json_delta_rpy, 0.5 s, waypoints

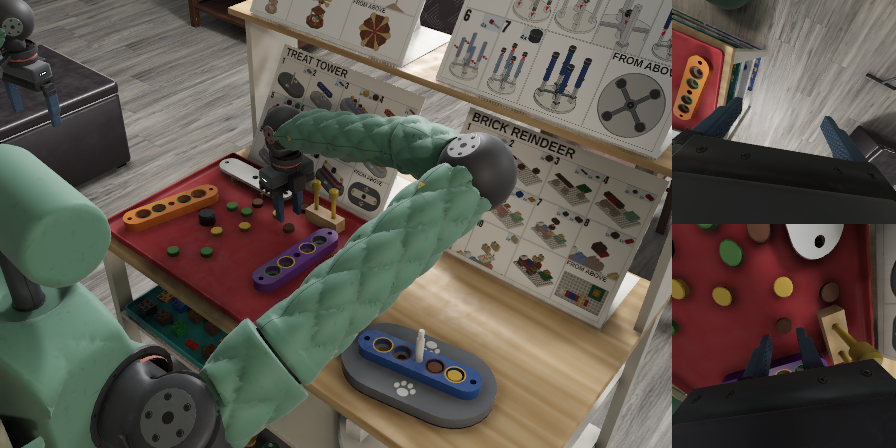R 690 20 58, 0 -1 -100, 94 -34 0, 35. L 517 552 227, 0 0 -100, 0 100 0, 110. Camera -339 -710 989, 68 41 -61, 52 -86 1

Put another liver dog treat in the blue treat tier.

{"right": {"position": {"x": 1.0, "y": 1.8, "z": -32.0}, "rotation": {"roll": 0.1, "pitch": -0.1, "yaw": 0.0}}, "left": {"position": {"x": 0.2, "y": 0.2, "z": -0.3}, "rotation": {"roll": 0.0, "pitch": -0.1, "yaw": 0.0}}}
